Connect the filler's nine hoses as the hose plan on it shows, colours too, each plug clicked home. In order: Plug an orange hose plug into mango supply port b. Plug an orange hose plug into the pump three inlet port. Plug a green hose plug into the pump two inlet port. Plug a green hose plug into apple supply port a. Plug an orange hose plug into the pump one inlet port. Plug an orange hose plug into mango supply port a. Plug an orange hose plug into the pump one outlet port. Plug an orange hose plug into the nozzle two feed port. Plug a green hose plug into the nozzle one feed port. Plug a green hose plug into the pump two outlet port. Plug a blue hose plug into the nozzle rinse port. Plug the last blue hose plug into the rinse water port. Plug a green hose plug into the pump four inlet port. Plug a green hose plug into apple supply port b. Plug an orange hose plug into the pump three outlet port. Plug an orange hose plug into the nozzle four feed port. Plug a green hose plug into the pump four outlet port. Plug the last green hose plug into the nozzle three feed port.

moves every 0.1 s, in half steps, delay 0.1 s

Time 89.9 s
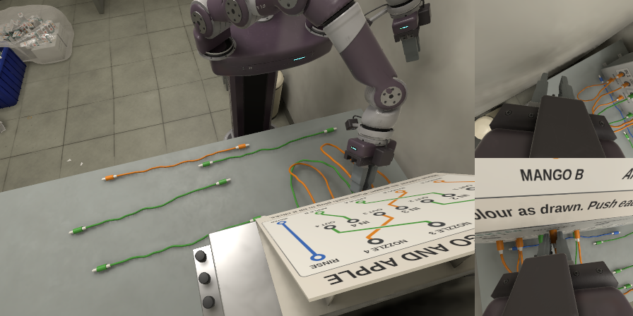C561 R566650305495580441406475475014e525569380 L613623392553582477460500409025e565531454

hold
hold
R495496503500500500511
hold
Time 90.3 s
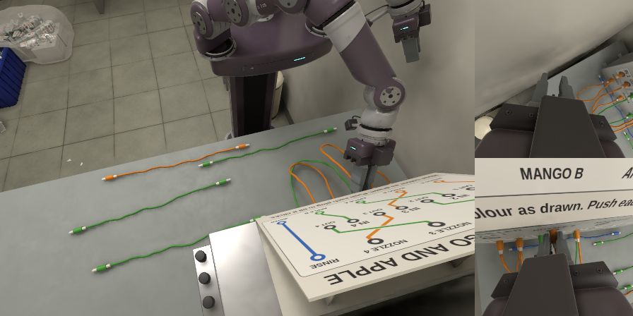C561 R566650305495580440406475475025e525568380 L613623392553582477460500409025e565531455

hold
hold
hold
R500496502
R499492506
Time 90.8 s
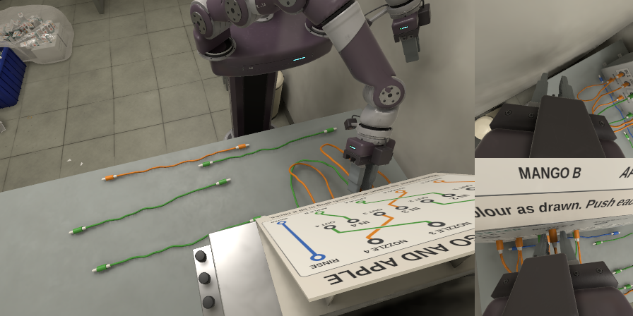C561 R566649305495580440406475475025e525568381 L613623392553582477460500409025e565531455

R499474520500504500500
R498458536500508498500
R489444555498514498500
R474446569498522498500
